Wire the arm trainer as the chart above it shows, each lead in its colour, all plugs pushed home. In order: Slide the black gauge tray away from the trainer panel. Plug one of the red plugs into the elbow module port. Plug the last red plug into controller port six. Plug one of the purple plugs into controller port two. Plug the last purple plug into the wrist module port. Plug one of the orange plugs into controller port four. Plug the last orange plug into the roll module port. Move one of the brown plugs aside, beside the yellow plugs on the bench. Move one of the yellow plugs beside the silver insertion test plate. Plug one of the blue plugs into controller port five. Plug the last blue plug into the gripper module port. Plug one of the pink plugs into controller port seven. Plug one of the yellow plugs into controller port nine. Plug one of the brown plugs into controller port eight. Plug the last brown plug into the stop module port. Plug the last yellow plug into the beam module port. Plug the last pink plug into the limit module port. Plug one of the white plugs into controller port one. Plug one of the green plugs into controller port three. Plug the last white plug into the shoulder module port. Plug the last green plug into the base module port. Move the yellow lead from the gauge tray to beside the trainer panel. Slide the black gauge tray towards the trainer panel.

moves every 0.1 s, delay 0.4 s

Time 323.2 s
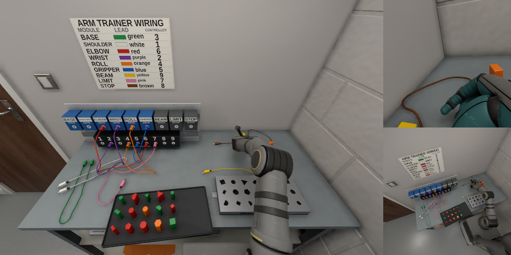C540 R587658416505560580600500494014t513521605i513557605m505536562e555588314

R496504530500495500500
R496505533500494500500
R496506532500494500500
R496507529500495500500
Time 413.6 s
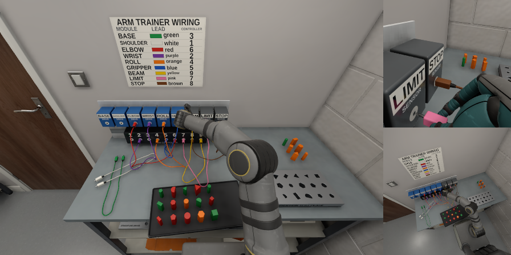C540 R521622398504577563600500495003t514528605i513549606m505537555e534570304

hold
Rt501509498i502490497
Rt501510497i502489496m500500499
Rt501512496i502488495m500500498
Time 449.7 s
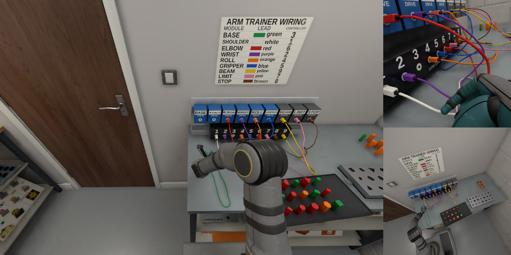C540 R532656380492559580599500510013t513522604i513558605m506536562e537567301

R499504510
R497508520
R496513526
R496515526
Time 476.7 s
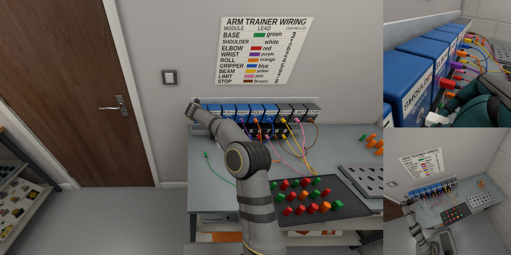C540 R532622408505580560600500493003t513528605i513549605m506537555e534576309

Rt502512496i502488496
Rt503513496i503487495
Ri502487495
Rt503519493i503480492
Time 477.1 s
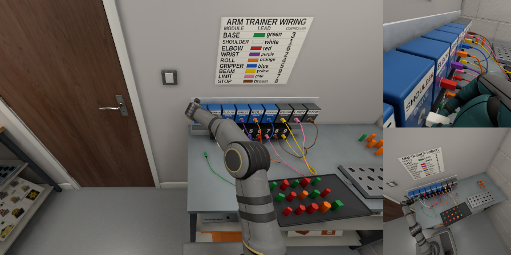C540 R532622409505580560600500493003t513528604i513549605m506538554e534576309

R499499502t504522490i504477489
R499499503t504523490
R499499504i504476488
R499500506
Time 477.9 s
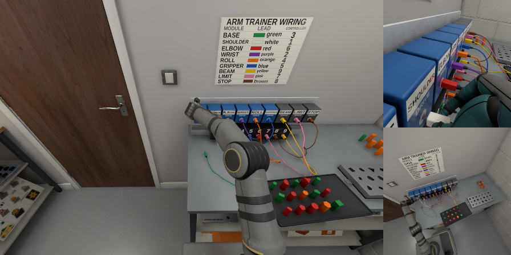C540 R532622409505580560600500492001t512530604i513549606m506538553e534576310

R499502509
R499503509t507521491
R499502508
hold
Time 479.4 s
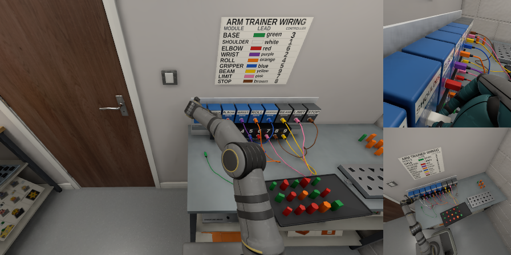C540 R532622411504580559600500492001t513530604i513549606m506538553e533578311

hold
hold
hold
Rt504516494i503481492
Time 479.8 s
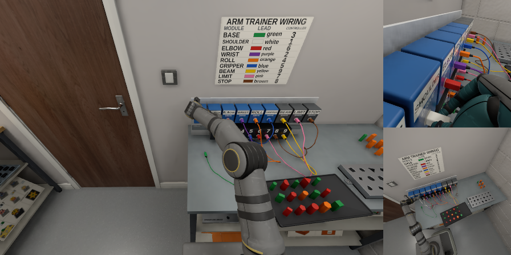C540 R532622410504580559600500492001t514530604i514549606m506538553e533578310

Rt502506498i501493498
Rt500499500i499500500
Rt500499500i499501500
Rt500498500i499501500
R501500500t500498500i500502500
Rt500494500i500505499m500500501
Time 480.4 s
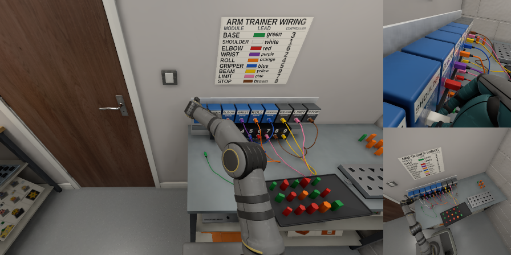C540 R532622411504580559600500492003t513529604i514551606m506538553e533578311

Ri500507499m500501503
Ri500505499m500500504
Rt500498501i500502500m500499507
hold
Rm500499505
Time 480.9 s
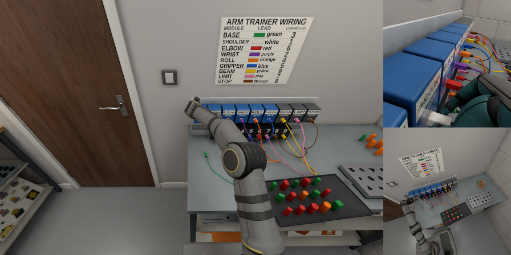C540 R532622411504580559600500492009t512525604i513555606m506538553e533578311

hold
hold
R500489494
R496480486501499500500
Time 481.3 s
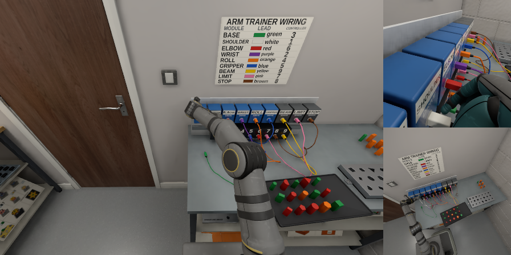C540 R532622411504580559600500492013t512522605i513558605m506537560e533578311

R484475471503497499500
R472481458505494499500
R465499448506492499500
R467519444506492500500
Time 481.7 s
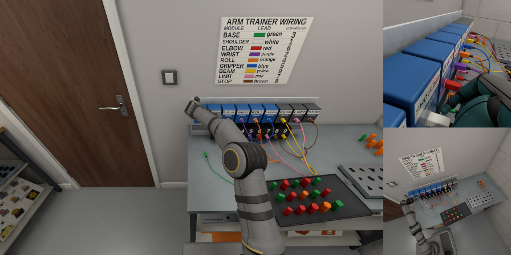C540 R532621410504580559600500492013t512522605i513558605m506537562e533578310

R474538446506492500500
R480552451505493501500
R490562461505493501500
R500568471505493501500
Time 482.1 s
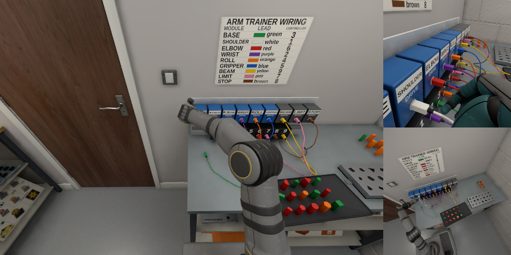C540 R521617395500576565600499500013t512522605i513558605m506537562e534564297

R511569481505494501500
R519566487505495501500
R521555492504496501500
R519542495503497501500
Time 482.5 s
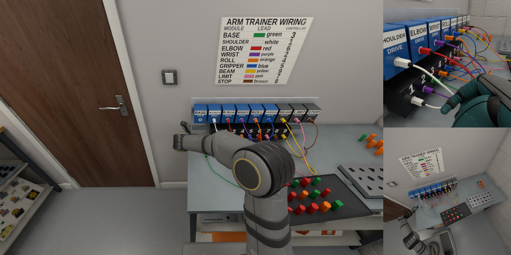C540 R516633382495572569600499507013t512522605i513558605m506537562e533561292

R513525498501498501500
hold
hold
hold
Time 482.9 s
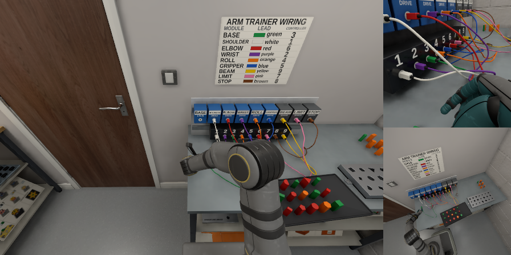C540 R522655378490567573599500514013t512522605i513558605m506537562e532565299

hold
R498503510
R496507520
R494512527500499500500
R494515527
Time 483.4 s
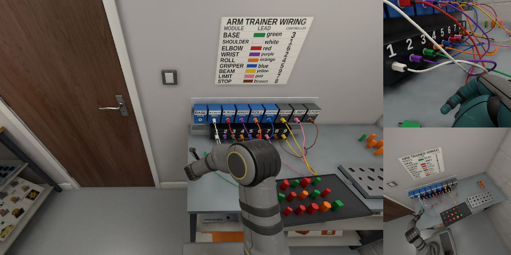C540 R523658378489567573599500515013t512522605i513558605m506537562e533567300

R496516520
R498515512
R499510506
R500505502
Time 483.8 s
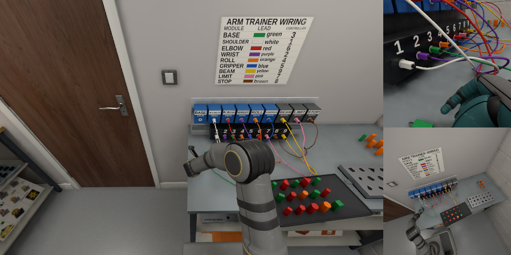C540 R522660384489567573599500515013t512522605i513558605m506537562e532570303

Rt500499500
hold
hold
Rt499505500i500495500
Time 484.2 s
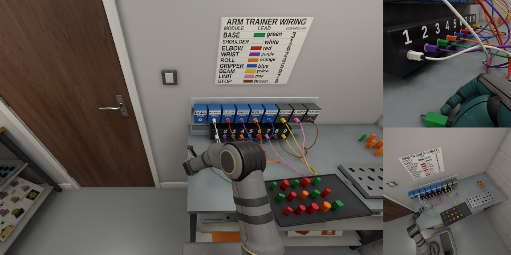C540 R521665388489567573599500515013t513522605i513558605m506537562e531575308

hold
Rt499506500i500494500
Rt499506500i500494500
Rt499506500i500494500
Rt499506500i501494500
Rt499505498i500495498
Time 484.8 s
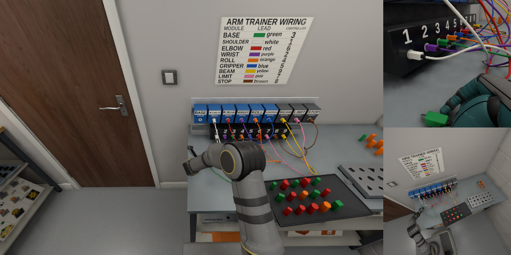C540 R521665388488567573599500515008t514525605i513554606m506537562e531575308

Rt500509496i502490496m500500498
Rt500514494i502486494m500500497
Rt500515495
Rt499511497i501491497m500500497
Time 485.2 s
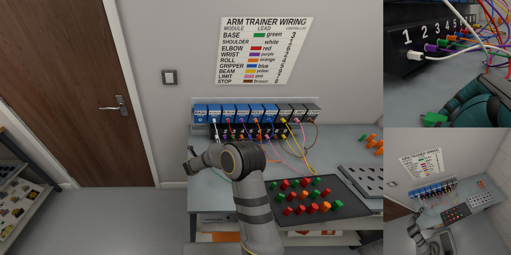C540 R521665388489567573599500515003t514528606i513551607m506537562e531575308

Rt500512496i502490496
Rt500513496i502488496m500500497
Rt500514495i502487495
Rt500513496i502488496m500500497
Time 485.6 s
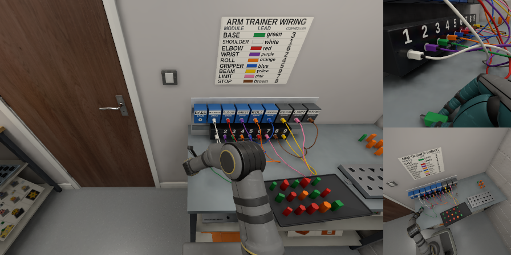C540 R521665388489567573599500515001t514529605i513549605m506537559e531575308

Rt500514495i502487495
R501499501m500500498
R500490501m500500498
R499479503m500501498
R495466505501501500500t500510497i501491497
R492457507502501500500t500506498i501494498e505484486
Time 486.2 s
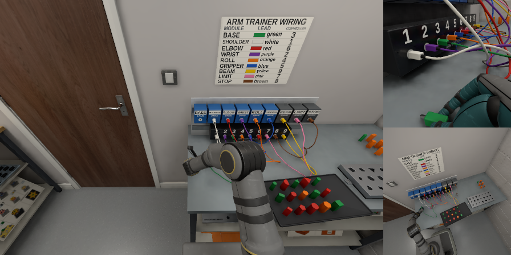C540 R521665388489567573599500515001t514529605i513550605m506537555e531575308

R487452506502502500500m500500501
R484451504503502500500
R482451503503503501500
R482451503504503501500
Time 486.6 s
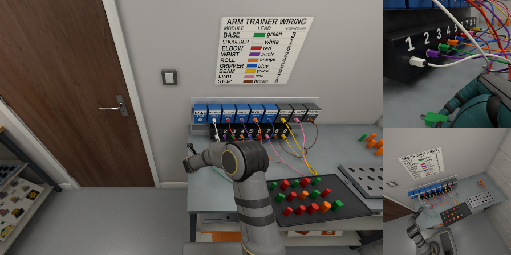C540 R521660388489567573599500515002t513529605i513550605m506538553e531572306

R487450507502505500500
R492452513500507500500
R498458523497509500500
R502465532496510500500
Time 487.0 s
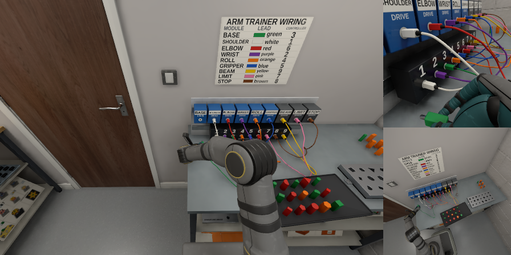C540 R515642390491565576599500512003t513529605i513550605m506538554e532566300

R503477533t501508498i501493498m500500501
R502487529498505500500t501509497i501491497
R501495519t502510497i502490497m500500499
Rt502511496i502489496
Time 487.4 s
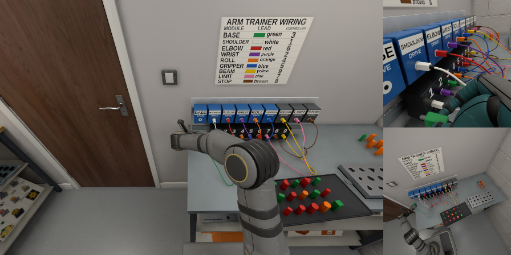C540 R512628394496564576600500506002t513529605i513550605m506538554e531566299

Rt501510497i501490497
Rt501506498i501493498
Rm500500501
hold
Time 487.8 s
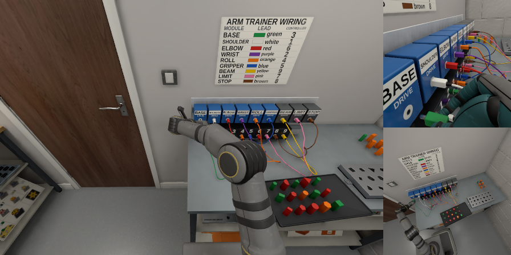C540 R513623403501567574600500498002t513529604i513550605m506538554e529572305

Ri501493498
hold
R501499501
R501499502498501500500
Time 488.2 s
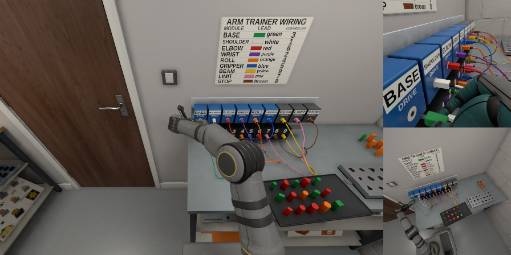C540 R513623404501567574600500498002t514529604i513550606m506538554e528572305

R501499502497501500500
R500499503496502500500
R500499503496502500500
R500500503495502500500
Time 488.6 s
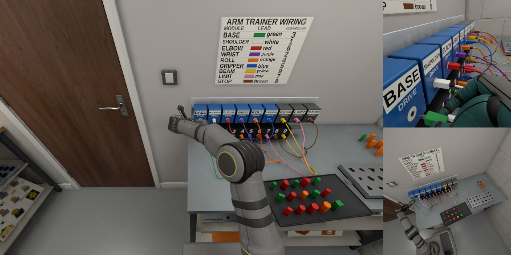C540 R513623404501567574600500498002t514529604i513550606m506538554e528573306

R500499503495502500500
R500500503495502500500
R500499503496502500500
R501499503496502500500
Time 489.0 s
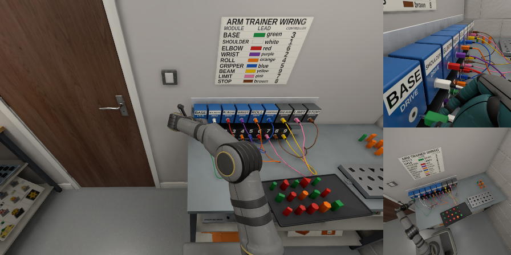C540 R513622405503569572600500497002t514529604i513550606m506538554e528574307

R501499503
R501499504
R501500505
R501499506
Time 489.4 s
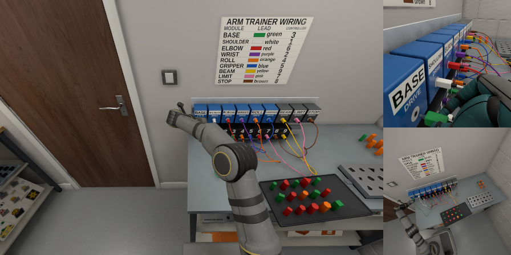C540 R513623406504573568600499494002t514529604i513550606m506538554e527577309

R501499506
hold
hold
Rt502508498i502491497
